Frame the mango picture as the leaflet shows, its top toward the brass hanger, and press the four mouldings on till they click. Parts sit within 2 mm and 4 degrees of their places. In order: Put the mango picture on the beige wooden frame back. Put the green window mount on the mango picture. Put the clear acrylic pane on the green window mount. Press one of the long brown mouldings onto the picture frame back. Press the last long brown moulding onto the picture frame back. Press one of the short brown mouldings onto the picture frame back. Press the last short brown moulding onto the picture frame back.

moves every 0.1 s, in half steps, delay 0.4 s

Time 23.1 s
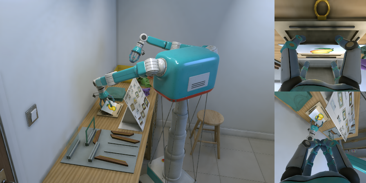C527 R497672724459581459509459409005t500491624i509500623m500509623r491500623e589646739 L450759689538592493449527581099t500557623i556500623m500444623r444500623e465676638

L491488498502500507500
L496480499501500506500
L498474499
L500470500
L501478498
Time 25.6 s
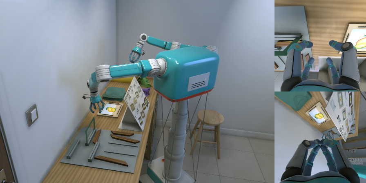C527 R497672724459581459509459409005t500491624i509500623m500509623r491500623e589646739 L436737627512599498443509582054t500538623i530500622m500470622r470500622e457638579

L486476405501498508500t500494499i495500500m500504500r504500500
L487484423501500508500t500495500i495500500m500504500r504500500
L492496447t500496500i495500500m500504500r504500500
L495502469500500503500i497500500m500504500r504500500
L499504484t500492497i488500495m500512496r512500496
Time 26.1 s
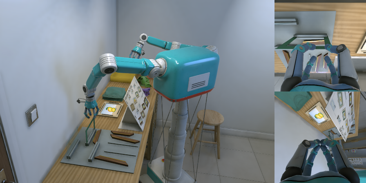C527 R497672724459581459510459409005t500491624i509500623m500509623r491500623e589646739 L431730598503600500441502581034t500523623i524500623m500475623r476500623e465620570

Lt500499500i499500500m500502500r502500500
Lt500495498i491500497m500508497r507500497
Lt500503502i505500502m500496502r496500502
hold
hold
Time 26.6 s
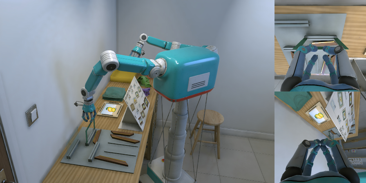C527 R497672724459581459509459409005t500491624i509500623m500509623r491500623e589646739 L429731590500600500441500581018t500516621i515500621m500485621r485500621e466618569

Li503500501
Lt500501500
L501506498
L504524498
L507534498t500495500i496500500m500505500r504500500
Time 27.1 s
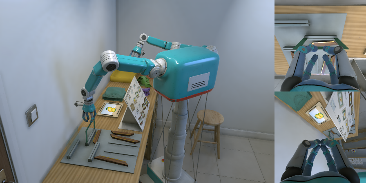C527 R497672724459581459509459409005t500491624i509500623m500509623r491500623e589646739 L429731590500600500441500581024t500519623i519500623m500481623r481500623e466618569

L504534498
L501526498t500495500i495500500r505500500
L501516498t500495500i495500500m500505500r505500500
L501508498t500495500i495500500m500505500r505500500
Lt500495500i495500500m500505500r505500500
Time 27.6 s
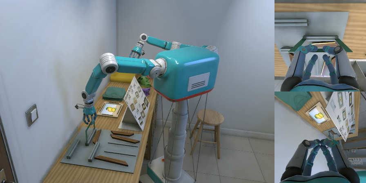C527 R497672724459581459509459409005t500491624i509500623m500509623r491500623e589646739 L430739590500600500441500581017t500515623i516500623m500484623r484500623e465623569

Lt500495500i495500500m500505500r505500500
Lt500495500i495500500m500505500r505500500
Lt500499500i495500500m500506500r506500500
Lt500500499i494500499m500501499r501500499
Lt500491495i490500494m500511494r511500494
